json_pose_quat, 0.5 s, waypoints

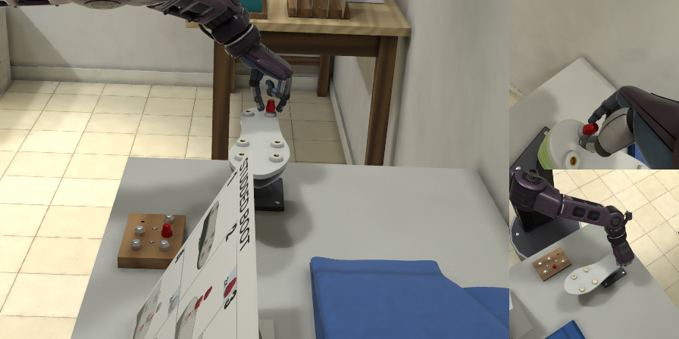R 633 43 969, 0 0 -100, 100 0 0, 10, tips 13 23 105, 14 54 106, 6 37 59, -8 35 53, -18 34 47. Base. Camera 583 -1344 1499, 2 90 -43, 100 0 4
{"arm": {"position": [0.633, 0.043, 0.969], "rotation": [0.001, 0.706, 0.709, 0.001], "gripper": 0.010, "thumb": [0.013, 0.023, 0.105], "index": [0.014, 0.054, 0.106], "middle": [0.006, 0.037, 0.059], "ring": [-0.008, 0.035, 0.053], "little": [-0.018, 0.034, 0.047]}, "base": [0.000, 0.000, 0.000]}

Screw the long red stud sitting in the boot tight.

{"arm": {"gripper": 0.000, "thumb": [0.009, 0.038, 0.103], "index": [0.019, 0.039, 0.103], "ring": [-0.008, 0.035, 0.052]}}
